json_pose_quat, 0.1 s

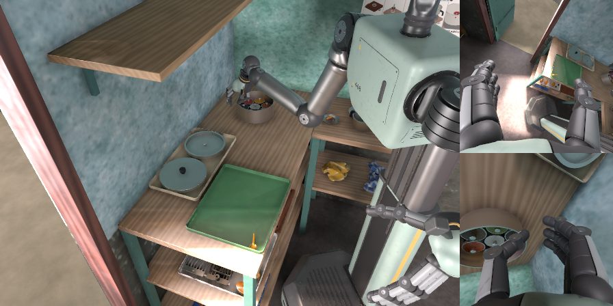R 386 -671 147, 27 -30 -91, 95 -7 31, 23, tips 0 -21 145, 23 19 146, 0 19 147, -23 19 147. L 332 449 525, 66 -40 -64, -30 -92 27, 126, tips 0 76 145, 23 -74 147, 0 -74 147, -23 -74 147. Base. Camera 609 730 1026, -10 -75 -65, -99 16 -4
{"right": {"position": [0.386, -0.671, 0.147], "rotation": [0.209, 0.733, 0.647, 0.002], "gripper": 0.023, "thumb": [0.000, -0.021, 0.145], "index": [0.023, 0.019, 0.146], "middle": [0.000, 0.019, 0.147], "ring": [-0.023, 0.019, 0.147]}, "left": {"position": [0.332, 0.449, 0.525], "rotation": [0.186, 0.900, -0.086, 0.384], "gripper": 0.126, "thumb": [0.000, 0.076, 0.145], "index": [0.023, -0.074, 0.147], "middle": [0.000, -0.074, 0.147], "ring": [-0.023, -0.074, 0.147]}, "base": [0.000, 0.000, 0.000]}

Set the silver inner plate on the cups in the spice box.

{"right": {"position": [0.429, -0.636, 0.146], "rotation": [0.207, 0.717, 0.665, 0.015], "ring": [-0.023, 0.018, 0.146]}, "left": {"rotation": [0.187, 0.900, -0.086, 0.384]}}
